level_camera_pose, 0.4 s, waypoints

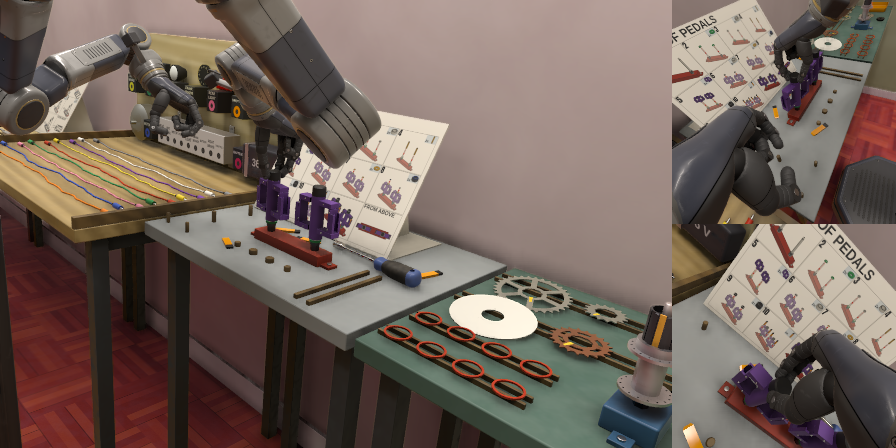R -102 244 1085, 0 100 3, 59 -2 80, 16, tips 18 30 124, 19 61 125, 5 61 124, -10 43 56, -22 41 51. L -319 210 1157, 3 88 -47, -100 0 -6, 14, tips 18 -27 106, 17 -67 108, 6 -44 74, -10 -40 66, -21 -39 60. Base. Camera 390, 3 30 95, 100 -9 0
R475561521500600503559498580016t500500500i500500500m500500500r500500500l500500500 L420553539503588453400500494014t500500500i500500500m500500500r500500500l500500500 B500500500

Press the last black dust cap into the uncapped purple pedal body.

R474563521500600503559498580000t502540481i501480492m501482490r499501499 Li501500500
